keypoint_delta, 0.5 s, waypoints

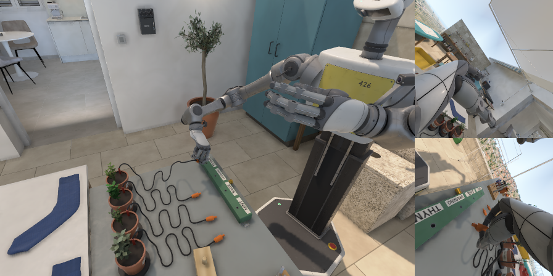R -33 669 750, -29 90 -34, 62 -9 -78, 2, tips 18 38 121, 19 65 122, 7 48 68, -11 46 61. L 169 163 415, -71 -12 70, 68 15 72, 104, tips 9 10 133, 25 -112 135, 7 -113 135, -11 -113 131. Base. Camera 777, 1 58 82, 100 -2 0

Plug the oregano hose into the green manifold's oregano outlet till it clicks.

R583533514445422426443424436t503530485i505472481m500500499r500501500 L500500500500500500501500500 B500500500
